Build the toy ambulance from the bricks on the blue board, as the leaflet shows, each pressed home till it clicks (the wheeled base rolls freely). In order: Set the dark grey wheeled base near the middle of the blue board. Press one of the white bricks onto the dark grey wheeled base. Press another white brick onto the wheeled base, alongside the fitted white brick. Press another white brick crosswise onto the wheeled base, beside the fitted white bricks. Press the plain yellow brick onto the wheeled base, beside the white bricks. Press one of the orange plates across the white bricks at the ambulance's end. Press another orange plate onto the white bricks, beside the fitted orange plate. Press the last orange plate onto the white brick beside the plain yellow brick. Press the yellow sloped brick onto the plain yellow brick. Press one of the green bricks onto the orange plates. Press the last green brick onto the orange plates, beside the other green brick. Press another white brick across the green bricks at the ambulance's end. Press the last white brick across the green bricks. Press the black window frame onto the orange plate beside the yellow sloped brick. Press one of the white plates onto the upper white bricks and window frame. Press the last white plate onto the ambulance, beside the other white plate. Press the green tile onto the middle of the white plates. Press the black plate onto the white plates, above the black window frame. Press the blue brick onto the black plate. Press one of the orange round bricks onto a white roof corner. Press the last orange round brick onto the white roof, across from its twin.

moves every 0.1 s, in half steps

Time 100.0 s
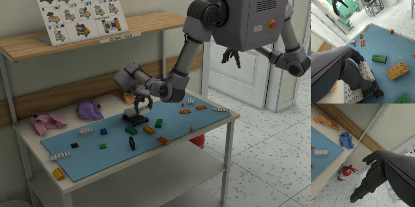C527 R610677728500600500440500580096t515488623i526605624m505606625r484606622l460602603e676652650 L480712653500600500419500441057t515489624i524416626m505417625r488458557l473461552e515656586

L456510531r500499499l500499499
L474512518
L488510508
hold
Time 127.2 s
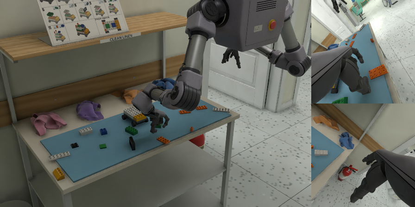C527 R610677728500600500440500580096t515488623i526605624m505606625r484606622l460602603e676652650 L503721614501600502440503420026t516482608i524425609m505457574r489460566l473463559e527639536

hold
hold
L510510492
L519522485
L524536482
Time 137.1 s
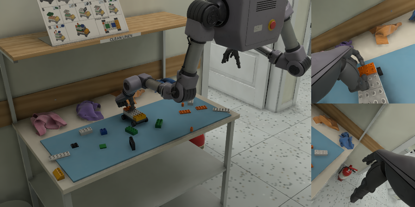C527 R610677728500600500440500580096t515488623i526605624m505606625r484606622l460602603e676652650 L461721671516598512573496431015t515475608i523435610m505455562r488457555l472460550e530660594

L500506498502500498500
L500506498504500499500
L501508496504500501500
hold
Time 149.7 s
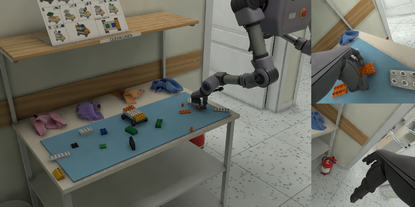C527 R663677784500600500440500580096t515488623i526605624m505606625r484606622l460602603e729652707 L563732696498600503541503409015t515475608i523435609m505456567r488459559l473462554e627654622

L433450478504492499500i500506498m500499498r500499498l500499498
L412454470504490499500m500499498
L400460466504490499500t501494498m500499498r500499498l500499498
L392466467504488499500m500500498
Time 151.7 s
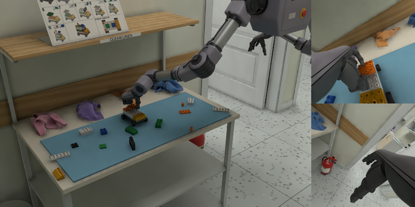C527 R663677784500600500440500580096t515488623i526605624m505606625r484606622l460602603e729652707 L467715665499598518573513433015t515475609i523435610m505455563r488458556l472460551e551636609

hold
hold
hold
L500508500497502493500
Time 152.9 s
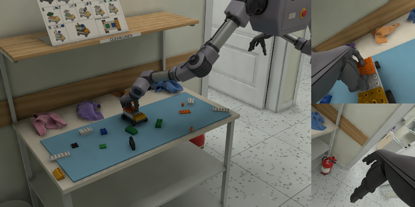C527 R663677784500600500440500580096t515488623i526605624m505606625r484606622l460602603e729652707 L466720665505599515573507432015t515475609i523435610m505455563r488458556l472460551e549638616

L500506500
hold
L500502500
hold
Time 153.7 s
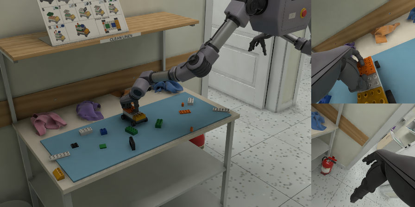C527 R663677784500600500440500580096t515488623i526605624m505606625r484606622l460602603e729652707 L466721665505599516573507432015t515475608i523435610m505455563r488458556l472460551e548638617

L502506498
L502508498502500500500t500495499r500499499l500499500
hold
hold
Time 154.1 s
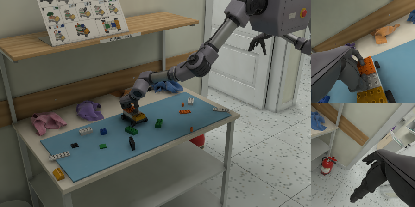C527 R663677784500600500440500580096t515488623i526605624m505606625r484606622l460602603e729652707 L466721666505598517573509432015t515475608i523434610m505455563r488457556l472460551e548638617

hold
hold
hold
L500502498t500498500i500504499
L498500498t500499500i500501500
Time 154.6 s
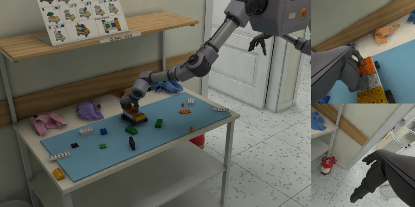C527 R663677784500600500440500580096t515488623i526605624m505606625r484606622l460602603e729652707 L466721666505598517573508432015t515475608i523434610m505455563r488457556l472459551e548638617

L498498500t500501500i500499500
L498496500
L498486500t500502500i500498500
L500478500t500504500i500495500m500501504r500502504l500502503
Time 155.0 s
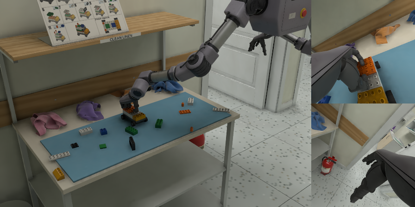C527 R663677784500600500440500580096t515488623i526605624m505606625r484606622l460602603e729652707 L465720665505598517573508432017t515476608i523433610m505455563r488457556l472459551e548637616

L500482500i500495500m500501507r500501505l501502505
Lm500502507r500501505l501502506
L500498502502500500500m500500506r500501505l500501505
L500500500m500500504r500501505
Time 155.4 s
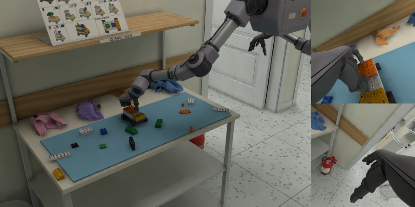C527 R663677784500600500440500580096t515488623i526605624m505606625r484606622l460602603e729652707 L465717665505598517573508432022t515479608i523429610m505457570r488458561l473462557e548636614

Lm500499503r500501504l500500502
Lr500501503
Lm500500501
Lm500500501
hold
L498500500
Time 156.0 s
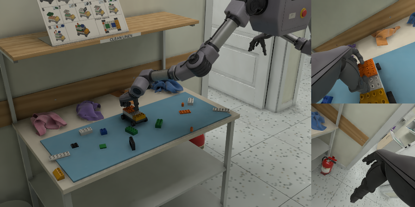C527 R663677784500600500440500580096t515488623i526605624m505606625r484606622l460602603e729652707 L465717665505598518573509432022t515479608i523428610m505457574r489460566l473462559e548636614

hold
hold
hold
L502500502489498502500t501496500i500504499
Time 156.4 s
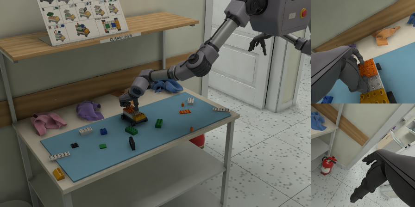C527 R663677784500600500440500580096t515488623i526605624m505606625r484606622l460602603e729652707 L465717665505598517573509432022t515479608i523428610m505457574r489460566l473462559e548636614

L504500503481494505500t500493500i499507499
L505500505475492506500t500490500i499510500
L504500503477492506500t500491500i499511500
L501500504485496505500i499505500
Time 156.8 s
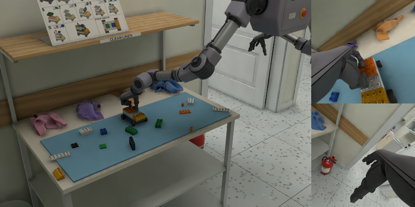C527 R663677784500600500440500580096t515488623i526605624m505606625r484606622l460602603e729652707 L466717665500600502576501435006t515469608i522440610m505457574r489460566l473462559e552640616

L500500502493498503500t500496500i499505500
Lt500495500
Lt500501499i499506498m500500499r500500499
Lt500503500i500501500m500499500r500500499
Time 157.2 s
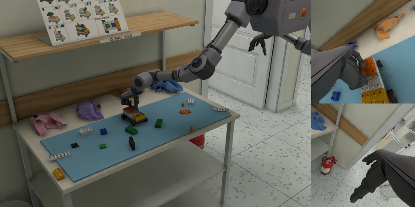C527 R663677784500600500440500580096t515488623i526605624m505606625r484606622l460602603e729652707 L466717666500600500576500435000t515466608i522445609m505456574r489460566l473462559e552641616

L500502500t500500501m500500501r500501500
L500506500t500497500i500501500m500500501r500500501
L500508500t501490496i499508495m500500497r500500498l500500498
L500512500t500498500i500499500m500500499r500499500l500501500
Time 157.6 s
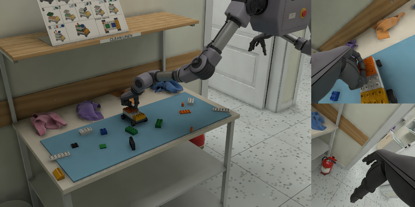C527 R663677784500600500440500580096t515488623i526605624m505606625r484606622l460602603e729652707 L466718665500600500576500435000t516462607i521449607m505456573r489460565l473462558e552641617

L500514500t500500501
L504516499
L509518497498500498500m500500501r500500501l500500501
L513526494i500497502
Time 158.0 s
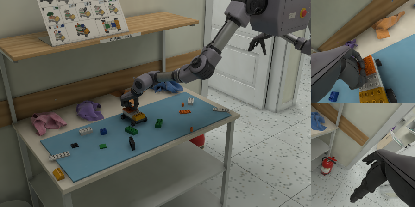C527 R663677784500600500440500580096t515488623i526605624m505606625r484606622l460602603e729652707 L465720666499600500576501435000t516462607i522445608m505456574r489460566l473463559e553642618

L518530493499500496500t499502502i500497503
L519534493499500496500i500497502
L519532493t500499501i500500501m500500499r500500499l500500499
L519532493t501496499i500503500m500500497r500500497l500500497
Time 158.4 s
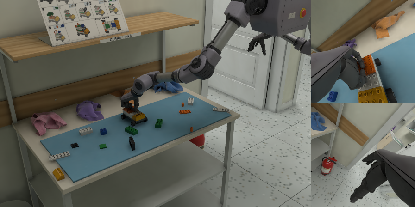C527 R662677784500600500440500580096t515488623i526605624m505606625r484606622l460602603e729652707 L466721665500600501576500435000t516461606i522445606m505456574r489460566l473463559e553642619

L519530493t501492498i499507498
L513518496t501489496i499510496m500500497r500500497l500500497
L506504501498500500500t501492498i500507499m500500497r500500497l500500498
L501496504t501493498i500506499m500500497l500500498
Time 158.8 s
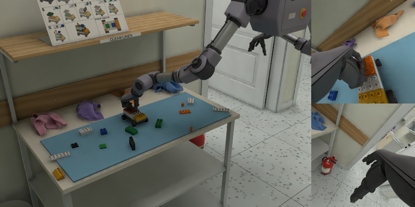C527 R663678784500600500440500580096t515488623i526605624m505606625r484606622l460602603e729652707 L466721665500600500576500435000t516458605i521448606m505456570r489460562l473463556e553642618

L499490504500500502500t499506504i500495505m500500504r500500504l500500504
L497484504i500495504
L498484500r500500504
L498490500t500502501i500498500
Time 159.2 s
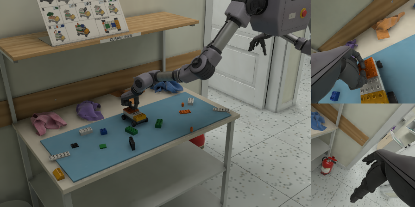C527 R663677784500600500440500580096t515488623i526605624m505606625r484606622l460602603e729652707 L466718665500600500576500435000t515463608i522444610m505456574r489460566l473463560e553641617

hold
hold
hold
L502484500t500502500i500498500
L508472501500502500500t500506500i500494500
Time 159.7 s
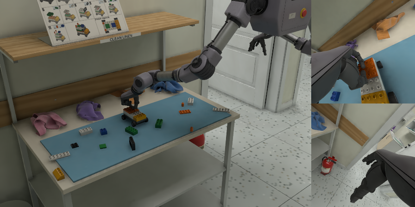C527 R663677784500600500440500580096t515488623i526605624m505606625r484606622l460602603e729652707 L466718666500600500576500435000t515463609i522443609m505456574r489460566l473463560e552641616

L533470508500508500500t500509500i501491500
L564480515500512500500t500511500i501490500
L590490522502518500500t500511500i501489500
L599498524502520500500t500510500i501490500
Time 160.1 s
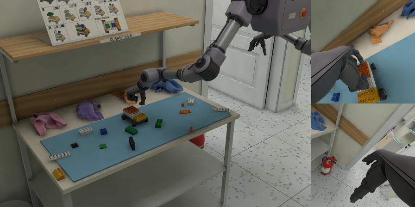C527 R663677784500600500440500580096t515488623i526605624m505606625r484606622l460602603e729652707 L474712668499600500572501431014t515474608i523433609m505456574r489460566l473463560e557638606

L601504526502522498500t500507500
L603506526502522498500
L603508526502522498500
L601510524502522500500
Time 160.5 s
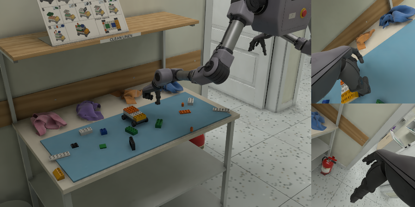C527 R663677784500600500440500580096t515488623i526605624m505606625r484606622l460602603e729652707 L495712673498600501561502421027t515482608i523425609m505456574r489460566l473463560e567639598

L601512524502522500500
L601514524500522498500
L599516526500520498500
L593518525502520498500
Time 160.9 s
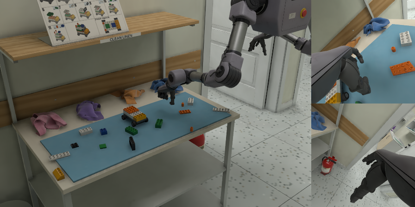C527 R663677784500600500440500580096t515488623i526605624m505606625r484606622l460602603e729652707 L518715678498600502546502411027t515482609i524425609m505456574r489460566l473463560e580644597

L580520520502516500500
L566520516502514500500
L545520512500510498500
L527518507500506498500
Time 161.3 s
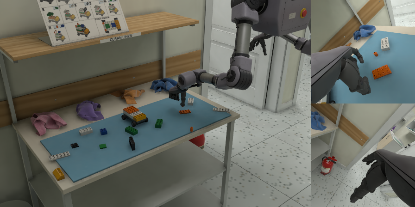C527 R663677784501600500440500580096t515488623i526605624m505606625r484606622l460602603e729652707 L532719682498600503537503407027t515482609i524425609m505456574r489460566l473463560e591648599

L511512504
L506504501500502500500
hold
hold
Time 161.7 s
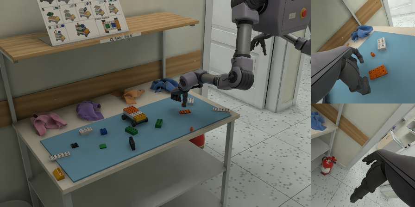C527 R663677784500600500440500580096t515488623i526605624m505606625r484606622l460602603e729652707 L534721682499600503536503407027t515482609i524425609m505456574r489460566l473463560e593649600

L511510504
L523522508
L527534509
L519542507
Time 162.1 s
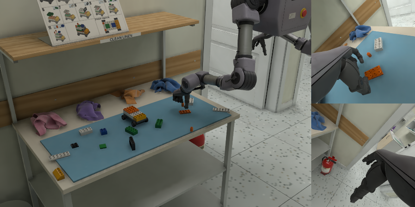C527 R663677784501600500440500580096t515488623i526605624m505606625r484606622l460602603e729652707 L538725684499600503536503407027t515482608i524425609m505456574r489460566l473463560e597651603

L509546504
L504544503
L502538500
L502528500
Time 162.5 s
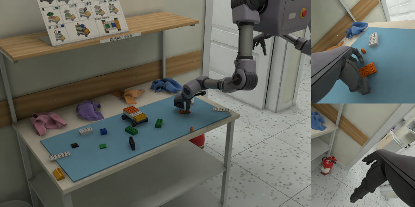C527 R663677784500600500440500580096t515488623i526605624m505606625r484606622l460602603e729652707 L539734684499600503536503407027t515482608i524425609m505456574r489460566l473463560e600653608

L500516500
hold
hold
L500502500
Lt500497501i500502500
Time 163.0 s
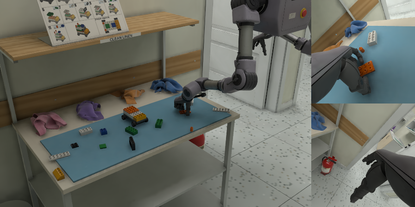C527 R663677784500600500440500580096t515488623i526605624m505606625r484606622l460602603e729652707 L539735684499600502536503407027t516482608i523425609m505456574r489460566l473463560e600654609

L500500500t500494501i500505500
L500498500t499490500i499508500
Lt500488500i499510500
L500498500i499511500
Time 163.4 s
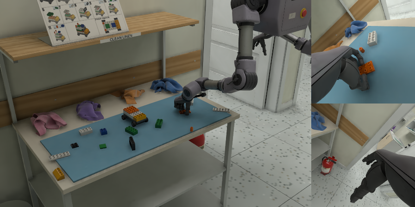C527 R663677784500600500440500580096t515488623i526605624m505606625r484606622l460602603e729652707 L539735684499600503536503407015t515474609i523433610m505456574r489460566l473463560e600654609

Lt500502500i500500499
L500500500t501503499i500502498m500500499r500500499l500500499
Lt501501498m500500497r500500497l500500497
hold
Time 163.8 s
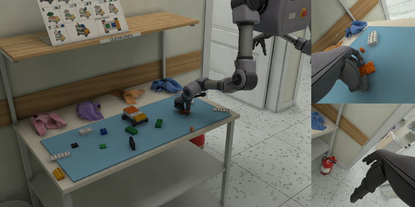C527 R663677784500600500440500580096t515488623i526605624m505606625r484606622l460602603e729652707 L539735684499600503536503407017t516476608i523434609m505456573r489460565l473463559e600654609

Lt500496499i500504499m500500497r500500497l500500497
Lm500500497r500500497l500500498
Lm500500497l500500498
L498498500m500500497r500500497l500499498
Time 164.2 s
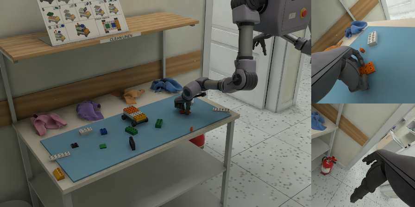C527 R663677784500600500440500580096t515488623i526605624m505606625r484606622l460602603e729652707 L539735684499600503536503407015t516475608i523434609m505456569r489460561l473463555e600654609

L496486499m500500497r500499498
L488472498500498500500t500496499i500505499r500499498
L465456490502494498500t500495499m500500498l500499498
L443450478503488496500i499506499m500499498r500499498
